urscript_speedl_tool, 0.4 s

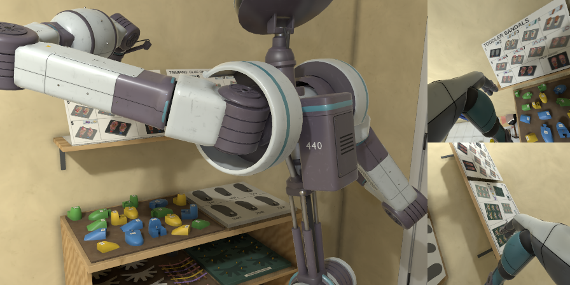R 253 342 1754, -13 58 80, -74 -60 31, 119, tips 21 -14 152, 30 130 154, 6 130 154. L -348 168 1349, 0 100 0, 77 0 -64, 119, tips 22 14 152, 30 -130 154, 6 -130 154. Camera 688, 0 22 98, 100 0 0

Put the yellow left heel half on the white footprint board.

speedl(in_tool([0.199, -0.047, -0.034, 0.43, 1.28, 0.74]), a=5) # right
rq_move(0) # right
set_thumb([0.000, 0.000, 0.000]) # right
set_index([0.000, 0.000, 0.000]) # right
set_middle([0.000, 0.000, 0.000]) # right
speedl(in_tool([0.000, 0.000, 0.000, 0.00, 0.00, 0.00]), a=5) # left
rq_move(0) # left
set_thumb([0.000, 0.000, 0.000]) # left
set_index([0.000, 0.000, 0.000]) # left
set_middle([0.000, 0.000, 0.000]) # left
